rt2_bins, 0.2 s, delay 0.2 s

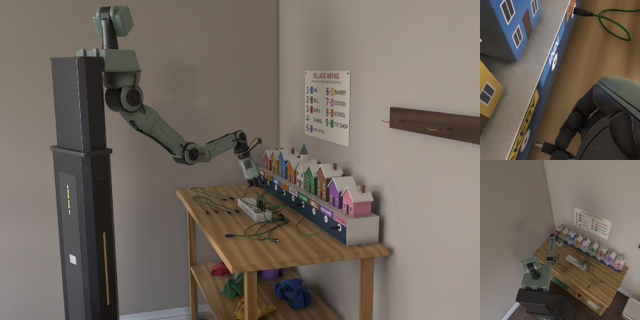R 824 -32 42, 59 16 -79, -48 -73 -50, 0, tips 23 42 129, 25 66 131, 8 54 75, -14 52 67. Base. Camera -1096 -1793 613, 70 69 -17, 70 -71 -2

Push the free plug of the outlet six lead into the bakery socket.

0 130 127 128 129 132 128 255 128 128 128 128 128 128 128 128 129 128 127 128 128 128 128
